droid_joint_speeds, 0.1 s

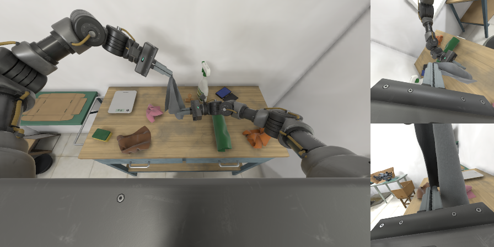R joints 53 22 -84 69 -16 46 44, 527 35 1016, -11 99 -4, 99 11 0, 4. L joints 86 36 -77 90 -53 35 -3, 561 67 1242, -13 -85 -52, -37 53 -76, 2. Torso joints 893. Base. Head 0 59. Camera 118 0 1573, 52 0 -86, 0 -100 0

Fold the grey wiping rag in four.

[0.01, 0.00, 0.00, -0.01, -0.01, 0.00, 0.01, 0.97, 0.00, 0.00, 0.00, 0.00, 0.00, 0.00, 0.00, 1.00, 0.000, 0.000, 0.000, 0.00, 0.00, 0.00]
